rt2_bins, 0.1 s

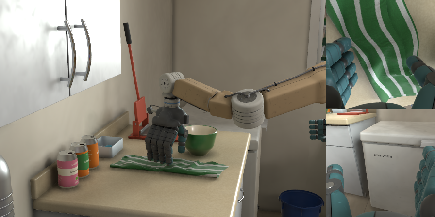R 595 -352 850, 52 84 -13, 85 -53 -2, 156, tips 0 -96 181, 43 93 184, 14 93 184, -14 93 184, -43 93 184. L 441 663 977, 1 1 -100, 37 -93 -1, 110, tips 0 69 180, 43 -67 184, 14 -67 184, -14 -67 184, -43 -67 184. Camera -901 1495 1521, 84 -50 -23, -51 -86 0

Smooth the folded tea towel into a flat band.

0 128 128 128 128 128 128 0 128 128 128 128 128 128 128 128 128 128 128 128 128 128 128 124 122 129 129 128 118 65 128 128 128 128 128 128 128 128 128 128 128 128 128 128 128
